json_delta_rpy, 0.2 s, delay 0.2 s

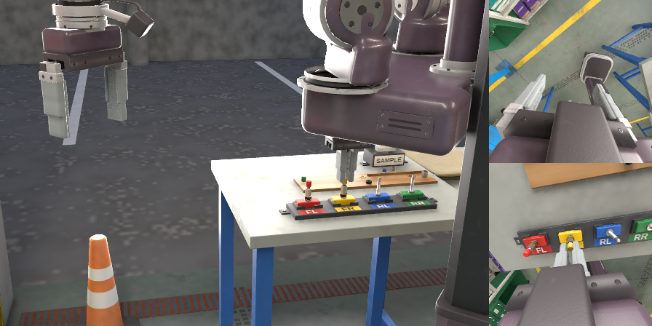R 221 -255 84, 1 0 -100, -69 -73 -1, 12. L 323 433 356, 0 0 -100, 0 -100 0, 94. Base. Camera -262 970 562, 50 -80 -33, -85 -53 1

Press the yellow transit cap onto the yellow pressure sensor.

{"right": {"position": {"x": -0.4, "y": 0.6, "z": 0.1}, "grip": 0.01}}
